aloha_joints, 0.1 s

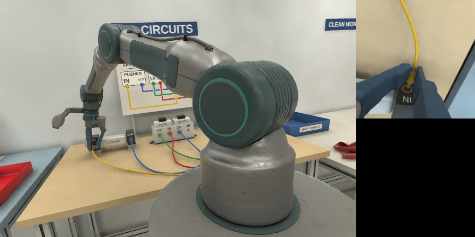R joints -39 64 55 10 56 22, 592 498 914, -3 15 -99, -21 97 16, 12. Torso joints 247. Base. Camera -272 119 1230, 97 -3 -24, -5 -100 -8
[-0.680, 1.123, 0.967, 0.166, 0.982, 0.380, 0.13, 0.247, 0.000, 0.000, 0.000]

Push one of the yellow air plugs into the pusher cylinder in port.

[-0.675, 1.145, 0.921, 0.164, 1.005, 0.380, 0.00, 0.247, 0.000, 0.000, 0.000]
